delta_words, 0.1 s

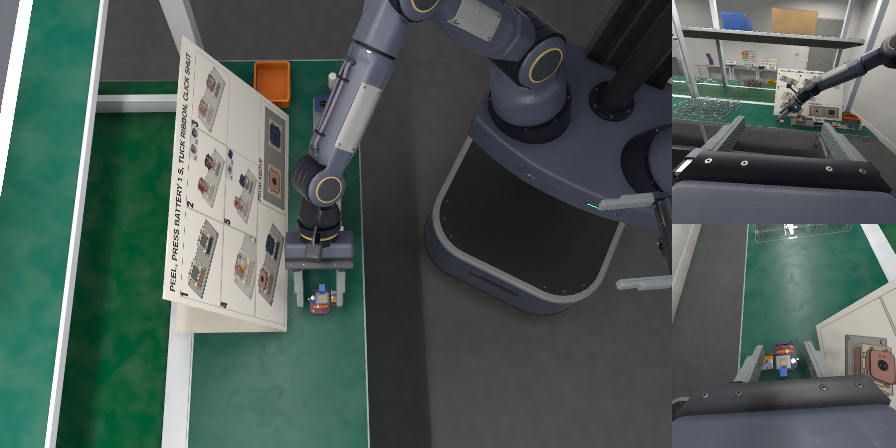R -17 1097 253, 1 75 -66, -100 0 -1, 56. L 416 896 288, -99 7 -7, -7 2 100, 110. Base. Camera 1134, 1 94 33, 100 -1 0

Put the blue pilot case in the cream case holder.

R down 11 near 9 L right 0 B500500500
